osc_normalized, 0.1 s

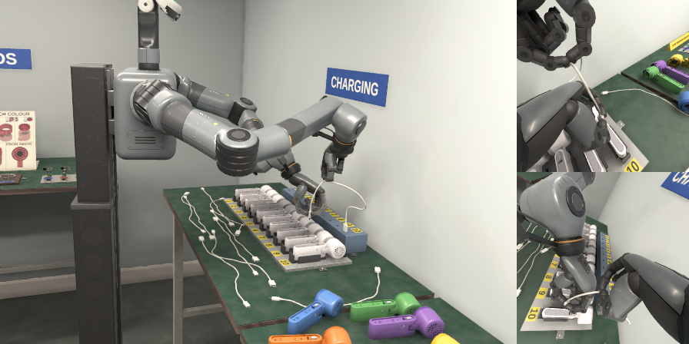R 567 -186 253, -10 -1 -99, 21 98 -3, 0, tips 17 38 108, 24 50 109, 6 45 63, -14 43 56. L 521 -201 147, -8 -41 -91, -99 12 3, 0, tips 17 -34 107, 24 -52 108, 6 -43 73, -13 -41 65. Base. Camera 124 -1480 627, 17 95 -25, 98 -17 5

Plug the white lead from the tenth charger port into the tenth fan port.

[0.000, 0.000, 0.000, 0.000, 0.000, 0.000, 1.00, 0.000, 0.000, 0.000, 0.000, 0.000, 0.000, 0.000, 0.000, 0.000, 0.000, 0.000, 0.000, 0.007, 0.001, 0.000, 0.000, 0.000, 0.000, 1.00, 0.000, -0.006, -0.001, 0.000, 0.007, -0.002, 0.000, 0.000, -0.008, 0.000, 0.000, -0.008, 0.000, 0.000, 0.000]
